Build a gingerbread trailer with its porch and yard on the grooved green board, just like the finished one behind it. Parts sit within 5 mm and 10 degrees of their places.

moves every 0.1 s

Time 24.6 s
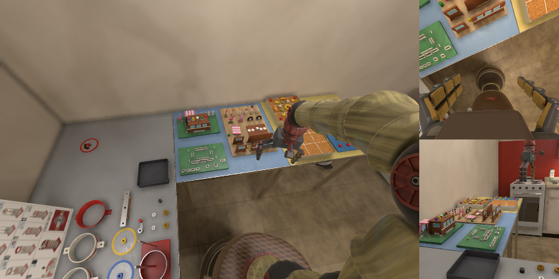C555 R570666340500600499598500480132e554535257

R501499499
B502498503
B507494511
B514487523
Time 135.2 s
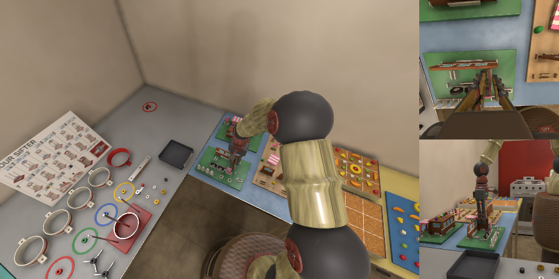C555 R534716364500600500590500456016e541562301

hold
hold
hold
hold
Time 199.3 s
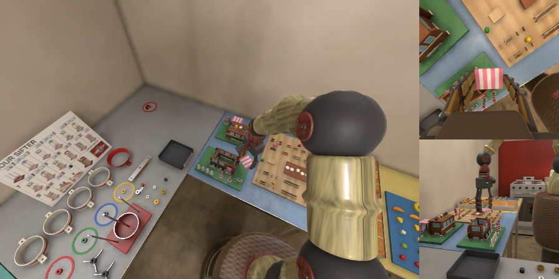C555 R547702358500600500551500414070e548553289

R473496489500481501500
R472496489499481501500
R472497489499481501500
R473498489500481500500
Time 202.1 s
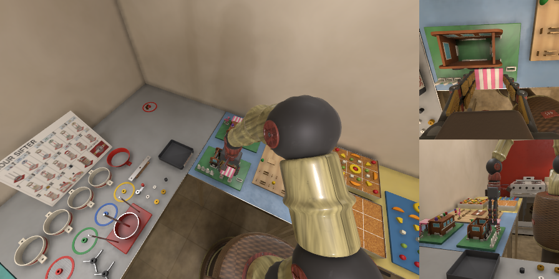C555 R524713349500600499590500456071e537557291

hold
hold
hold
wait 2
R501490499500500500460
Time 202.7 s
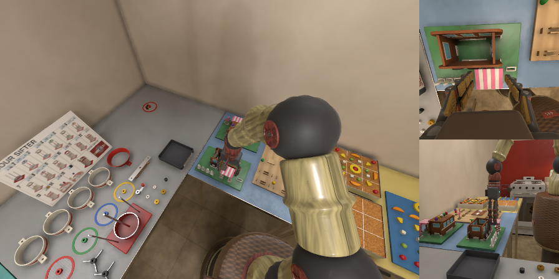C555 R524713349500600499590500456080e537557291

R502480499500500500460
R509471500501497500460
R518469500500492500500
R531474500500487500500
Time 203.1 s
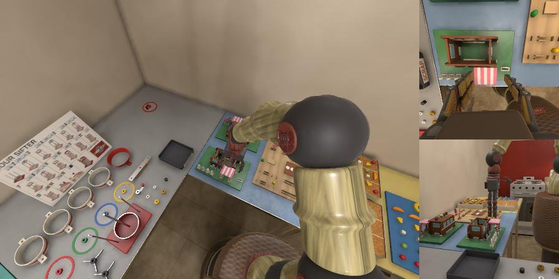C555 R529702349499600500593500463076e540551285

R541483502500483500460
R546490503500481500461
R546494502500480499500
R545496502500480499500
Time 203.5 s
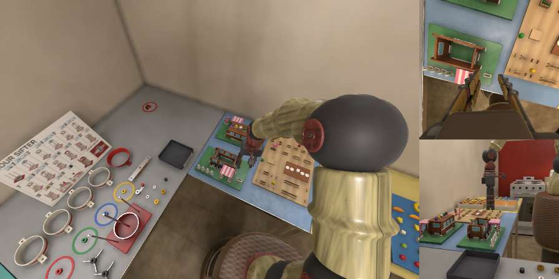C555 R546698351499600500599501489042e547549283

R545498501500480499500
R545499502500480499500
R546501502500480499500
R546501502501480499500
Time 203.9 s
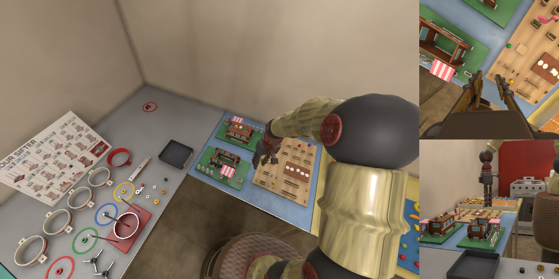C555 R565699352499600499598501518033e555550284

R546502501501481499500
R545503501500481499500
R545504502500480499500
R545506502500480499500
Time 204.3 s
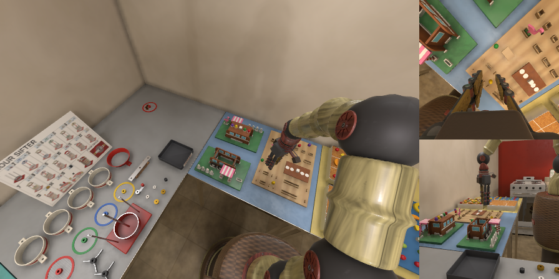C555 R583700353499600500589501545033e563552286

R545506502501480499500
R545507501500480499500
R545507502500481499500
R545509502500481499500
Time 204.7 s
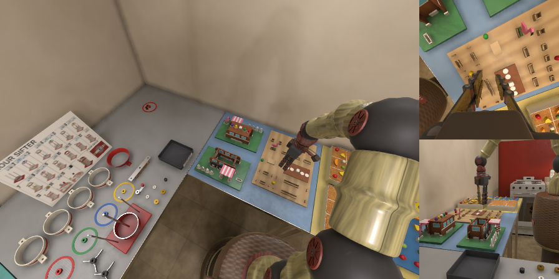C555 R601704355499600499574502568033e572556290

R545511502501480499500
R545514502501480499500
R543517502500481499500
R537521501500484499500
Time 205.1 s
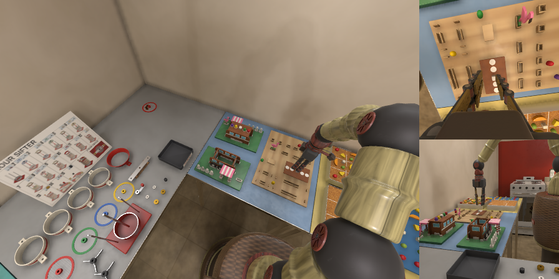C555 R619711356499600499552502585033e583563294

R528523501500487499500
R515520500501493499500
R504514500
R499506499
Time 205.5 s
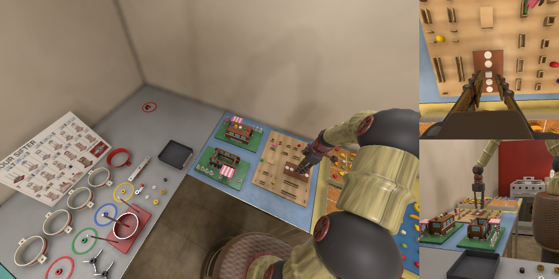C555 R624719356499600499545501590033e589570297

R498501499
R499498500500500500500
hold
hold
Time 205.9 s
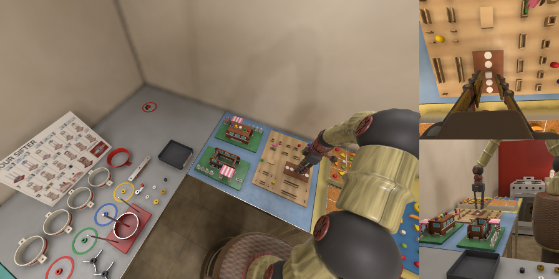C555 R625719356499600499544501590033e589570298

hold
hold
R498498498
R497498499
hold
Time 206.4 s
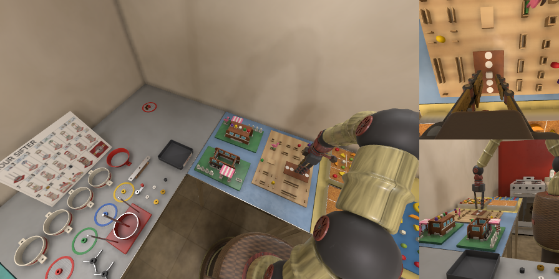C555 R624719356499600499545501590033e589570298

hold
R499498499
hold
R499501499
R499507499
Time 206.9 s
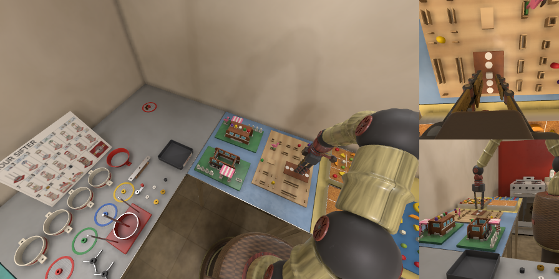C555 R624719356499600499545501590033e589570298

R499513499
R499514499
R499511499
hold
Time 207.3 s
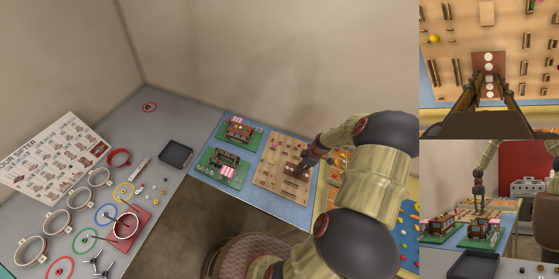C555 R624725356499600499545501590033e590573300

hold
R499498498500499500483
hold
hold
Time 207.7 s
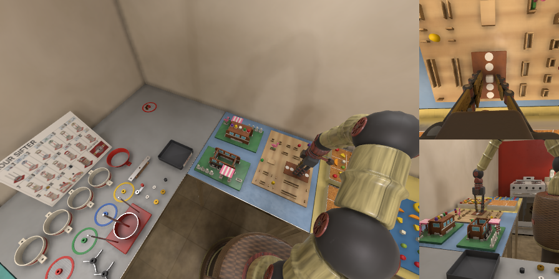C555 R624725356499600499544501590033e590574300

hold
hold
hold
hold
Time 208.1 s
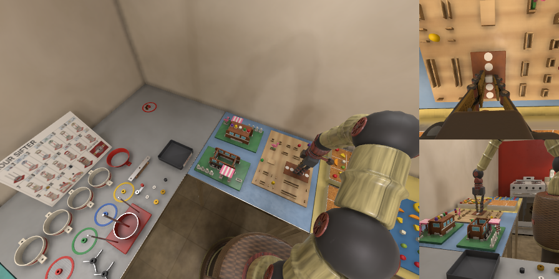C555 R624725356499600499544501590020e590574300

hold
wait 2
R499490500
R497481500
R485470502
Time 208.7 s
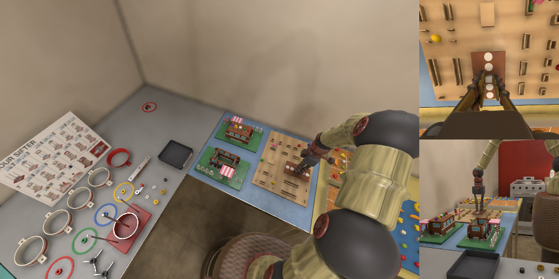C555 R624723356499600499544501590020e589572299

R470467503
R457467506
R449472506500500500500
R446477507
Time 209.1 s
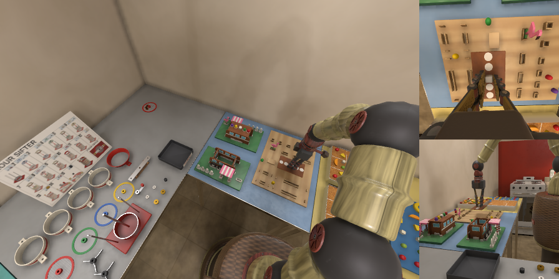C555 R609710358500600500544501590020e578562295

R445480507
R445482507
R445484507
R444485508
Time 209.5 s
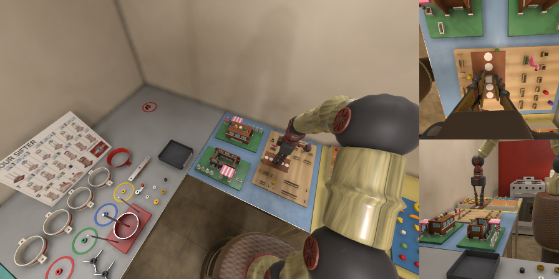C555 R587703361500600499544501590020e566557292

R444486507
R444487507
R444489507
R443490508
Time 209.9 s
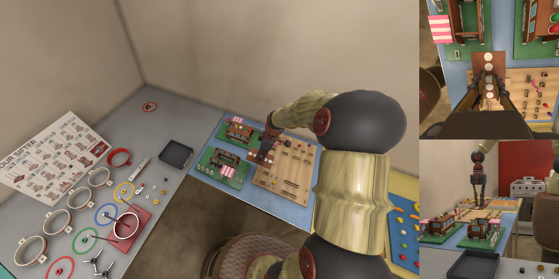C555 R567699364500600499544501590020e555554291

R443492508500501501500
R443494507
R443496507
R444500508
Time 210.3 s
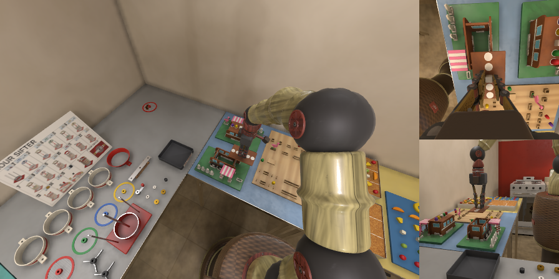C555 R540696367500600499544501590020e545554292

R447504507
R457512505
R469516504
R485517501
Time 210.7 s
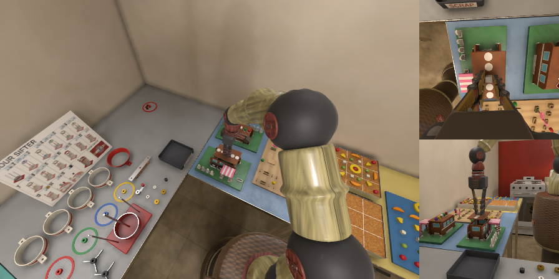C555 R523701370500600499544501590020e537558296

R496512501
R501506499
hold
hold
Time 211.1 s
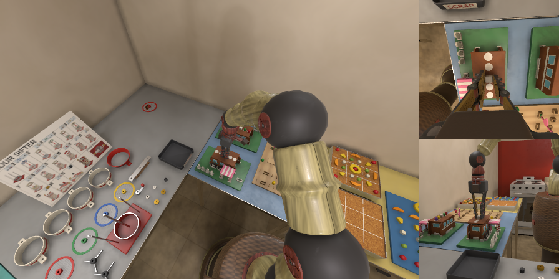C555 R521704370499600499545501590020e536560298

hold
hold
R502499499
hold
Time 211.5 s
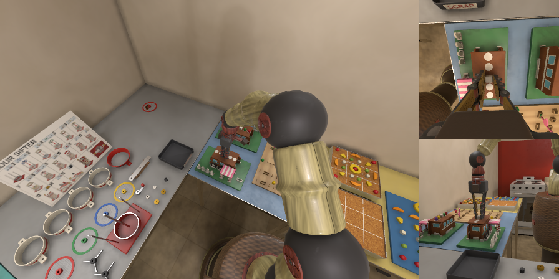C555 R521704370500600499545501590020e536560298

hold
hold
hold
R501499498
R502500498500499500500
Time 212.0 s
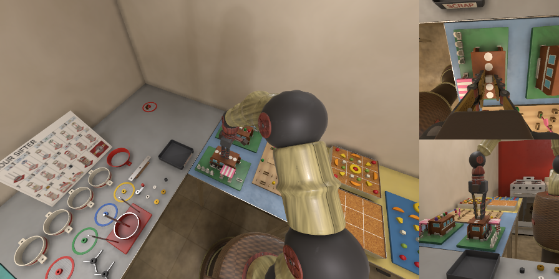C555 R521705370499600499545501590020e536560298

R502501499
R501502499
R501502499
R501503498
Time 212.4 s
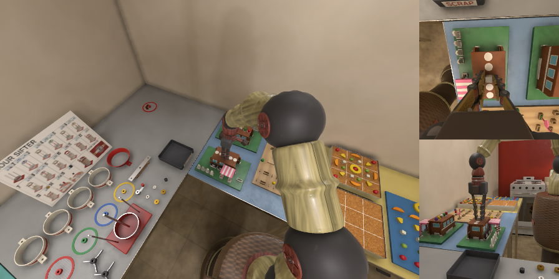C555 R522706370500600499544501590020e536561299

R501502499
R500502499
R500501499
hold
R501501498
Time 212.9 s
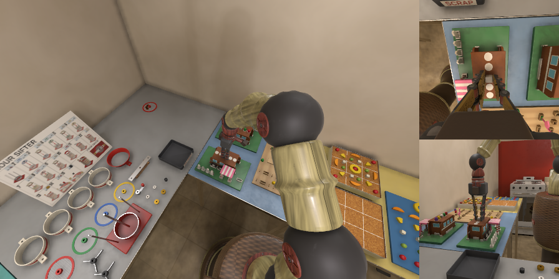C555 R522707370500600499544501590020e536561300

hold
R501498499
hold
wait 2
R500498498500500500510
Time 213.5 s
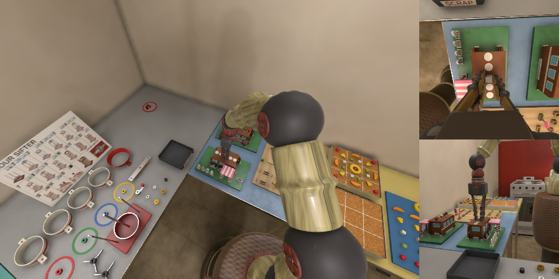C555 R522707370500600499544501590020e536561299

hold
hold
hold
hold
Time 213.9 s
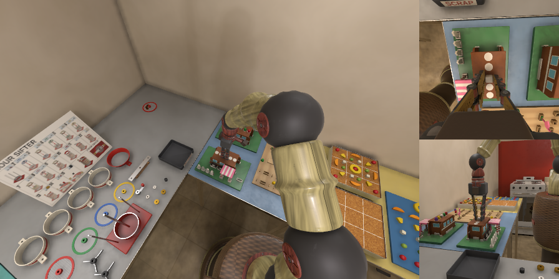C555 R522707370500600499544501590024e536561299

hold
hold
hold
R501492499
R502484498
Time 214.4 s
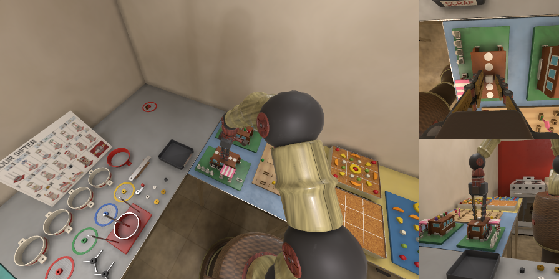C555 R522707370500600499544501590030e536561299

R506474499501501500500
R512471499500502500500
R527476501500504500500
R542486503500505500500
